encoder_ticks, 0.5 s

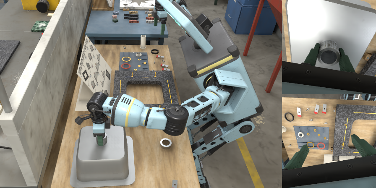R joints 167 70 -88 124 -50 115 -131, 320 -321 336, 1 -1 -100, -26 97 -1, 110. L joints 133 46 -96 64 96 -94 19, 628 404 152, 0 0 -100, 1 -100 0, 46. Torso joints 321. Base. Camera 510 1216 1076, -5 -77 -63, -100 4 3
3949,2839,1048,3461,1476,3361,558,110,3560,2570,956,2779,3137,974,2264,46,321,0,0,2048

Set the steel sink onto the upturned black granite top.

3949,2841,1048,3463,1476,3361,558,110,3646,2560,967,2874,3181,899,2373,36,322,0,0,2048
